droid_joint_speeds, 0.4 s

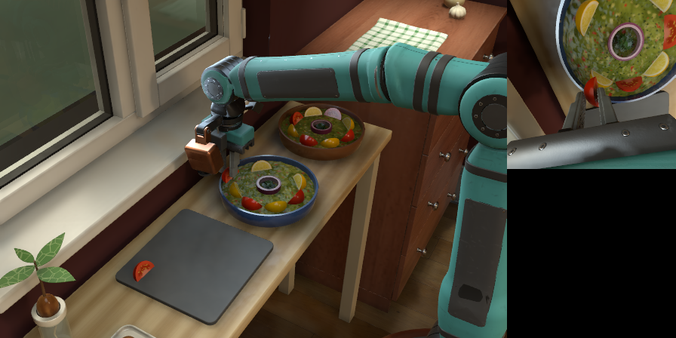R joints -7 0 109 1 70 -92, 639 71 94, 1 1 -100, -99 -16 -1, 21. Camera -127 819 885, 54 -59 -60, -73 -68 0

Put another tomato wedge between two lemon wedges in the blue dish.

[0.16, 0.05, 0.07, 0.00, -0.17, -0.20, 0.83]
